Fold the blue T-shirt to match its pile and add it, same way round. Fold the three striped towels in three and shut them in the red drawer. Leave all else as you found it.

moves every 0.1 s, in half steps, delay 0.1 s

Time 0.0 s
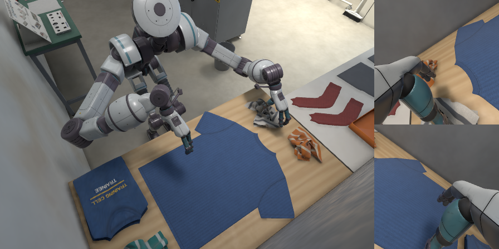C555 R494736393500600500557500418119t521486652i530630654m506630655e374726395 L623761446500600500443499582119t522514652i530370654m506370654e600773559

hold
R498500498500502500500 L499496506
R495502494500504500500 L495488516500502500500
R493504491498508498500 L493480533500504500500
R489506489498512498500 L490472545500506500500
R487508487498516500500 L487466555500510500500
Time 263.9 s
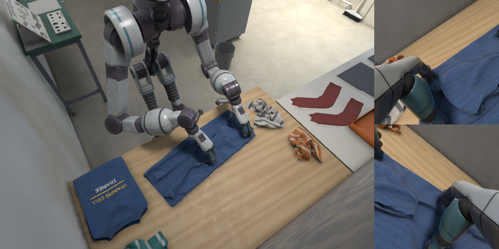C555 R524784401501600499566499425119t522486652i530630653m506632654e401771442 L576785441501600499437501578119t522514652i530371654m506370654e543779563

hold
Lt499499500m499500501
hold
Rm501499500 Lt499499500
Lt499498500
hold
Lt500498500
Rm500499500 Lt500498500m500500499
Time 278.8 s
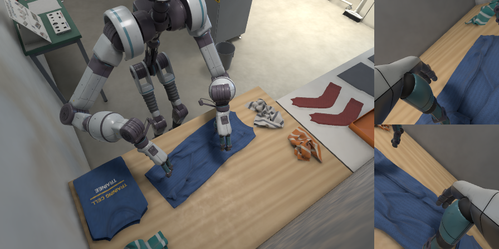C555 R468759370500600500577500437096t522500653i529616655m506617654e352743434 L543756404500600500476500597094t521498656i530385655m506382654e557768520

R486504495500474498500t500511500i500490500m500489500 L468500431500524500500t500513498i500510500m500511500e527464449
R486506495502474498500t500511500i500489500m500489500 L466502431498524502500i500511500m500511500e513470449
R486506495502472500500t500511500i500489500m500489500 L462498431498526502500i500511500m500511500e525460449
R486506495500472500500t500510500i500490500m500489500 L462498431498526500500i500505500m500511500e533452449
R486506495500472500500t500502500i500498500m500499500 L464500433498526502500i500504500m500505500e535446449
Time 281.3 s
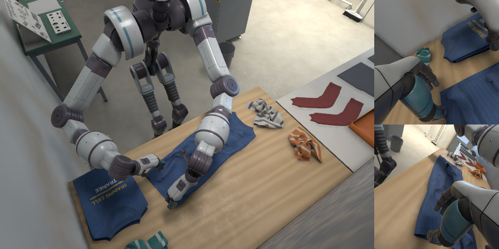C555 R455771368500600500582500557052t522522653i530594654m506594654e352730420 L489770334501600501570499571053t522479654i530406655m506406654e549717456

L494502497498502502500e496496496
hold
hold
L500502500
R502502500 L502504500
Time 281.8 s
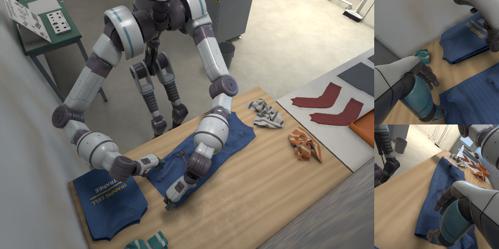C555 R455771368500600500580500560052t522522653i530594654m506594654e353730419 L488771333500600500571500570053t522479654i530406655m506406654e548716455

R502508502 L502508502e508492499
R504514504 L504512504e512490499
R504516504 L505516506e512492501
R506522503 L505522508e512498501
R504524504 L505522506e510498503
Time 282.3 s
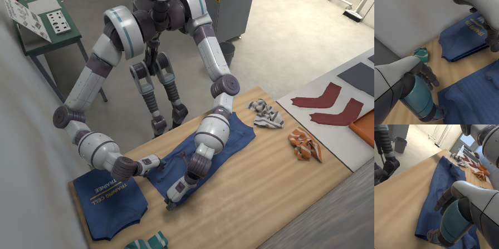C555 R456774369500600500580500560052t522522653i530594654m506594654e354731420 L488774334500600500571500570053t522479654i530406655m506406654e550715455

R504526504 L504524504e506500501
R502522502 L502524504e504498500
R502524502 L502526502e502496500
R500524500 L502524500e500496498
R500522500 L500522500e498496496
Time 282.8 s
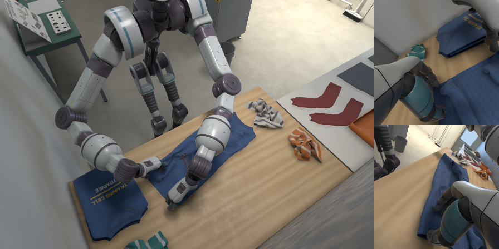C555 R457781369500600500580500560052t522522653i530594654m506594654e355734421 L489781335500600500571500570053t522479654i530406655m506406654e551714455

R500520500 L500520500500500500500e500496496
R500516500 L500516500e500494496
R500512500 L500512500e502494498
hold
R500508500 L502508500t500499500
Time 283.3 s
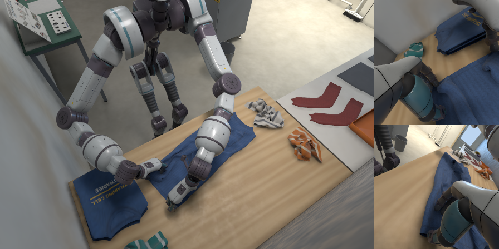C555 R457784369501600500580500560052t522522653i530594654m506593654e355735422 L489784335500600500571500570053t521479653i530406655m506406654e551712454

Rm500501501
R500506498500500502500 Lm500500501
Rm500502501
Rt500502500i500499500m500499500 Lt500497500i500502500m500501501
Rt500505500i500496500m500495500 Lt500494500i500505500m500505500
Lm500506500
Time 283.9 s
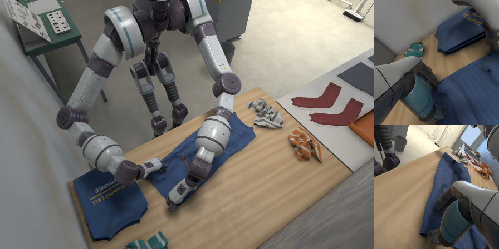C555 R457784369501600500580499560051t522522653i530594654m506593654e355735422 L489784335500600500571500570052t521478653i530406655m506406655e551712454

Rt500504500i500496500 Lt500495500i500505500m500506500
Rt500503500i500496500m500496500 Lt500495500i500505500m500506500
Rt500503500i500496500m500496500 Lt500495500i500505500m500506500
Rt500503500i500496500m500496500 Lt500494500i500505500m500506500
Rt500504500i500496500m500496500 Lt500494500i500505500m500506500
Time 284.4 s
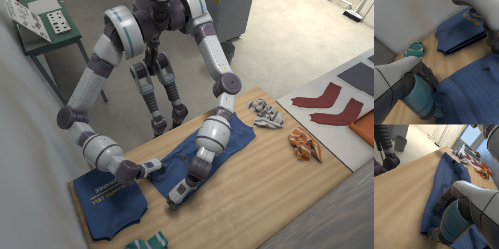C555 R457784369501600500580499560041t522527653i530589654m506587654e355735422 L489784335500600500571500570039t521473654i530413655m506415655e551712454

R498508498i500496500m500496500 Lt500493500i500506500m500506500
Rt500504500i500496500m500496500 Lt500493500i500506500m500506500
Rt500504500i500496500m500496500 Lt500493499i500506499m500506499
Ri500496500m500496500 Lt500492499i500506499m500506499
Rt499504500i500496500m500496500 Lt500492499i500505500m500506500
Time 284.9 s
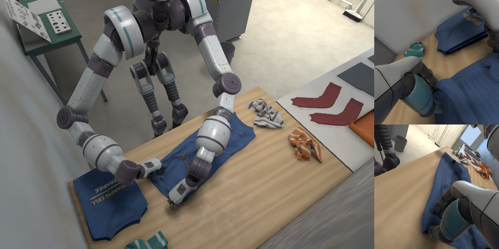C555 R457784370501600500580499560031t522532653i529585654m506582654e355735422 L489784335500600500571500570024t521467654i530421655m506425655e551712454

Rt499504500i500496500m500496500 Lm500505500
Rt500504500i500496500m500496500 Lt500494499i500504500m500505500
Rt500504500i501496500m500496500 Lt500494500i500505500m500506500
Rt500505500i501495500m500495500 Lt500494500i500505500
Lt501499500i500505500m500506500
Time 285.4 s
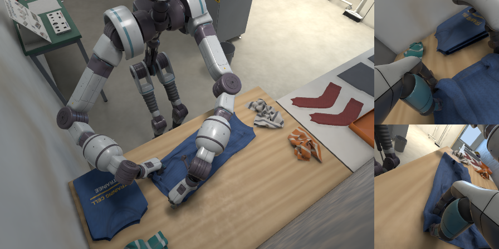C555 R457784369501600500580499560021t521537653i529580654m506577654e355735422 L489784335500600500571500570011t521461654i530427655m506432655e551712454

Rt500505500i500495500m500495500 Li500506499m500506499
Rt500505500i500495500m500495500 Li500507499
Rt500505500i500495500m500495500 Li500506500
Rt500506500i500494500m500495500 Li500506500
Rt500506500i500499500m500495500 Li500507499
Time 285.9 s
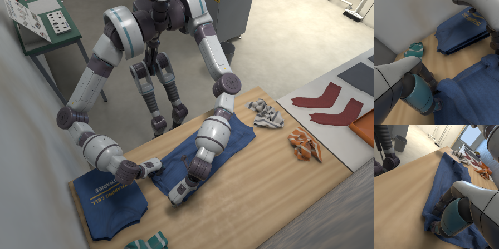C555 R457784369501600500580499560010t521542654i530575655m506571655e355735422 L489784335500600500571500570006t521462654i530433655m506438655e551712454

Rt500507499m500494499 Lt501486496i500508496m500504498
Rt500504499i500496499m500498499 Lt502475493i499514494m501507497
Rt502514495i499489497m500495497 Lt504467488i499518491m501510495
Rt503524491i499483494m501492496
Rt504531487i499480492m501490495
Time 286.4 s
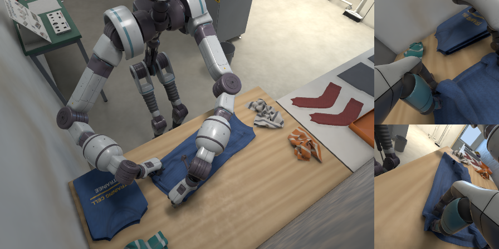C555 R457784369501600500580500560005t521545654i530572655m506568655e355735422 L489784335500600500571500570001t521459654i530437654m506440655e551712454

R498508498
Lt503469489
hold
hold
Li498519492
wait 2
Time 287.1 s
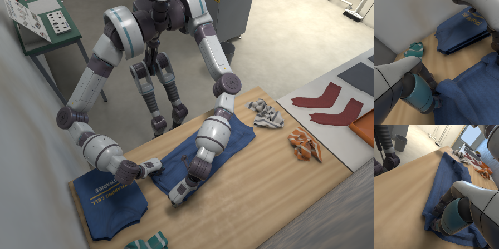C555 R457784369500600500580500560002t521547653i530570654m506568654e355735422 L489784335500600500571500570000t520458653i526436655m505440654e551712454

Lt504469488
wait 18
R500502500 L502500500
R500494500 L502492500e510482497
R502484500 L504482500e518468494
R502472502 L504472502e518470496
R504466504 L505468506e518480500
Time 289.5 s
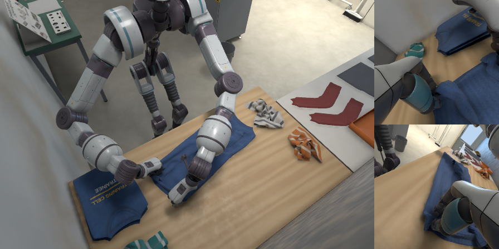C555 R457782369500600500580500560002t521547653i529570654m506568654e355735421 L489782335500600500571500570000t520458654i525437655m505440654e554709454

R506462503 L505464506
R507464505 L507464505
R507464507 L509464505
R509464509 L509464507
R509464509 L509466511
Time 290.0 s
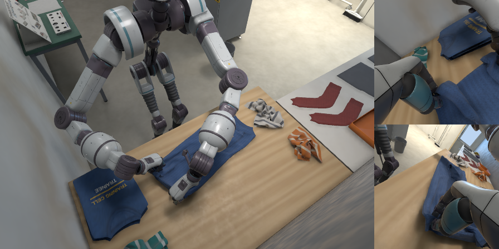C555 R459773371500600500580500560002t521547653i529570654m506568654e355732419 L491773336500600500571500570000t520458654i525437655m505440654e559704454

R511468509 L511468511
R511472509 L511470509
R509480509 L507478507
R505486506 L507488505
R502492504 L502494504e506490499
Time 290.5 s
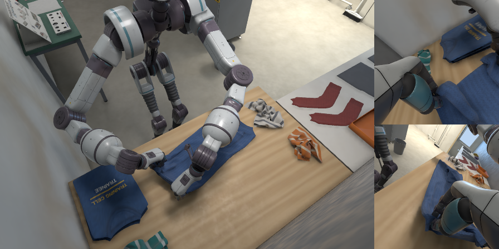C555 R461765373500600500580500560002t521547653i529570654m506568654e355730418 L493764339500600499571500570000t520458654i525437655m505440654e564700456

hold
hold
hold
hold
hold
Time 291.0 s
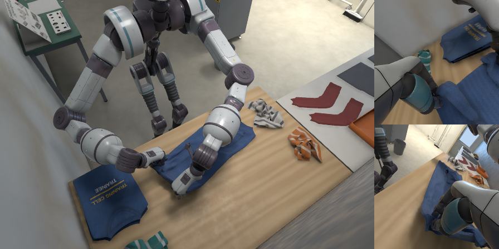C555 R462764373500600500580500560002t521547653i529570654m506568654e355730417 L494764339500600500571500570000t520458654i525437655m505440654e565699456

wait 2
R504492504 L505492506
R511482509 L511482511
R520468516 L520468516498500502500
R524462524498500502500 L524462522
R531454529 L529456527496502504500
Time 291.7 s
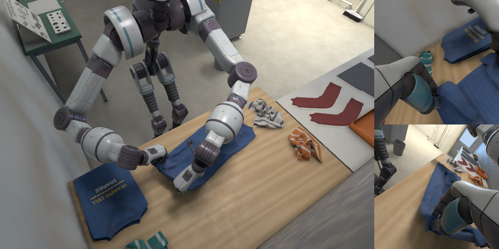C555 R464759376500600500580500560002t521547653i529570654m506568654e356730416 L496759342499600499571501570000t520458654i525437655m505440654e569698458

R535452531498500502500 L533452531
R537454533 L537454533498500504500e551482533
R539456535500500502500 L537456535498500504500e551482533
R542458536500500502500 L540460537498502504500e550488538
R544462540498500504500 L542462538496502504500e550492542
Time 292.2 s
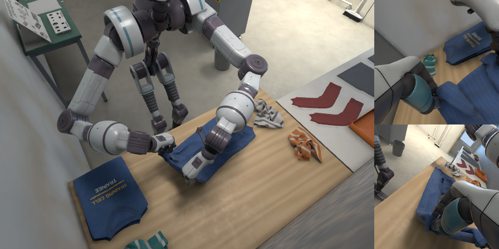C555 R474747384498600498580503560002t521547653i529570654m506568654e362729412 L505747350496600496572506570000t520458654i525437655m505440654e582694466

R544466542 L544466540496502504500e548494546
R546472544498500502500 L546474544499502506500e549500550
R548476544498500502500 L548478544499502506500
R550480544498500504500 L548480544497500506500
R550480546498500504500 L548480546497500506500
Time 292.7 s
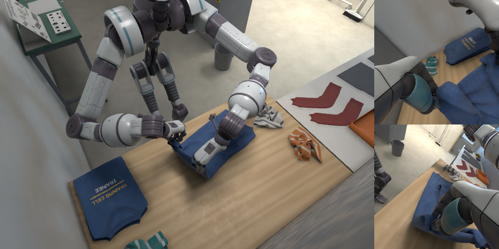C555 R486739396494600496580507560002t521547653i529570654m506568654e373731406 L517739361492599492572511568000t520458653i525437655m505440654e595693479

R551482548498500502500 L551484548496502504500
R549484548498500502500 L551484548496502504500e540500559
R548486546498500504500e563514488 L551486548497502506500e538500559
R550490546498500504500 L550490546497502506500
R552494545496500504500 L550496546497502506500
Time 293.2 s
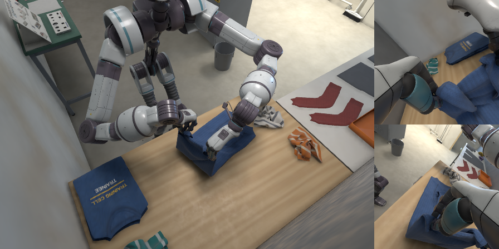C555 R499734408491599494580511559002t521547653i529570654m506568654e389734402 L530734373487598488572518567000t520458653i525437655m505440654e606694495

R552494545e559500485 L552496545496500504500
R551496548496500502500e548480475 L553500547497500506500
R551504548496502504500e550482479 L551506548497502506500
R550510546497502506500 L553510547495502507500
R552518545496502504500 L552516545495502507500
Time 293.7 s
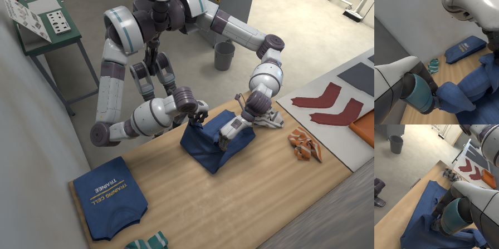C555 R512734420486599490580517558002t521547653i529569654m506568654e404732397 L544734385482597484572524565000t520458653i525436655m505440654e614698512

R550522546496502504500 L552522543495502509500e516520565
R550522544496502504500 L548524544495502509500
R548524542496502504500 L548528544495502507500
R548528542496500504500 L548530542495502507500
R546532544494500505500e552496501 L548532540495502507500
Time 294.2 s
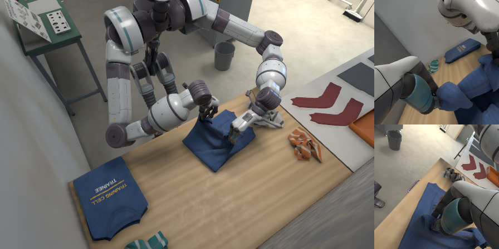C555 R526740431481597487580523556002t521547653i529569654m506568654e421736398 L557740397476595478571532562000t520458653i525436655m505440655e618703529

R546532542495502507500e547480492 L548534542495502507500
R546532540495502507500e550486497 L546534542495502509500
R544538538495502507500 L544540540493502509500
R542544538495504509500 L542546538493502511500
R540544537495504509500 L539546535493502511500
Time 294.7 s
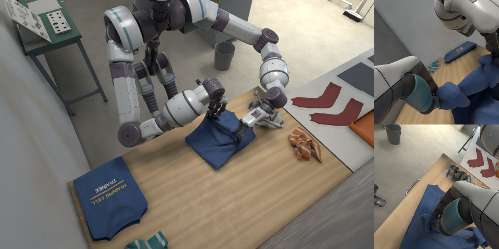C555 R537750442474595483578531554002t520547653i529569654m506568654e436735398 L569750407469591473569541559000t520458653i525436655m505440655e617710545

R537548535495502509500 L537548533493502509500e490526539
R535552533493502507500 L537554533493502509500e489526535
R535552531493502507500 L535554531493502511500e487532531
R533554529493502509500 L533558529491500511500e482538528
R533554527493500509500 L530556525491500511500e480536522
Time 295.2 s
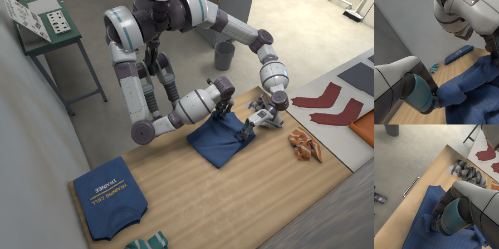C555 R547763450466591478577541550002t520547653i529569654m506568654e449738404 L578763416460586467566552555000t520458653i525436655m505440655e614719555

R528552524493500509500 L526554522491500511500e479534516
R524550520495500509500e533494509 L522550518493500509500
R517538514497500506500e528484497 L515540513495500507500
R513526509496500502500e519482492 L511528507496500504500
R507514505e508490495 L504516504
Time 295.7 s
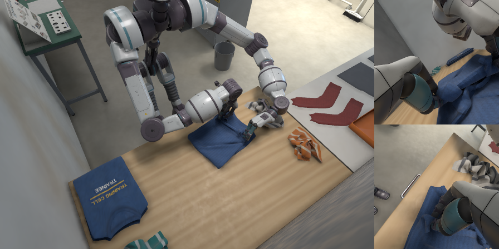C555 R553775455458587474573550547002t520547653i529569654m506568654e459738408 L584775420453579461561561551000t520458653i525436655m505440655e609727559

R502504502500500500500 L500506502
hold
R498502500
hold
hold
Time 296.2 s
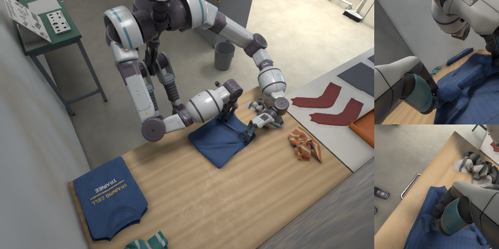C555 R553776456458587473573550547002t520547653i529569654m506568654e460737407 L584776421453579461561561550000t520458653i525436655m505440655e609728559

hold
Rt504525490i500487495m500493497 Lt504474491i503517493m501505496
Rt502506496i500502498m500506499 Lt502492497i503500498m500489500
Rt501484500i500518501m500520501 Lt501513500i503476501m500474500
Rt501476500i500519501m500518500 Lt501521500i503474500m500470500
Rt500473501i500522501m500517500 Lt501524501i502479500m501478500
Rt500486500i500511500m500510500 Lt500512500i501488499
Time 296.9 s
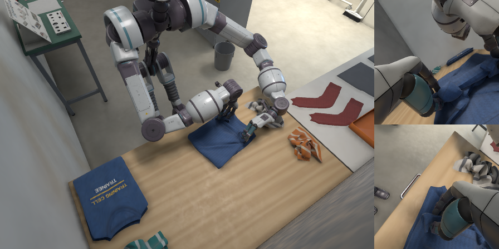C555 R553776456458587473573550547028t522535653i530583655m506584655e460737407 L584776421453579461561561551029t521467653i529418655m505417655e609728559

Rt500496500i500504500m500506500 Lt500503500i501495500
Lt500499500i500498500m500499500
hold
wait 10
R502500500502500496500 L502500500502500496500
R502502502503500494500 L504500502505500491500
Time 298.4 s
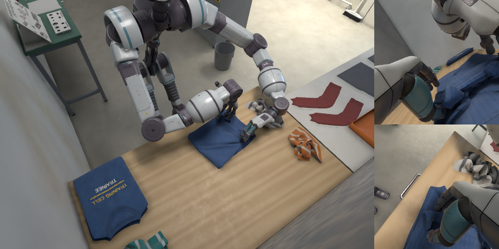C555 R553776456458587473573550547051t521522653i530593655m506594654e460737407 L584776421453579461561561550051t522478653i530407655m506407654e609728559

R502502502507500491500 L504500502509500489500
R504502504509500487500 L504502504513500487500
R507504505509500485500 L507502505513500485500
R509506507509500485500 L511500507512500483500
R511504509509500485500 L511502509514500483500
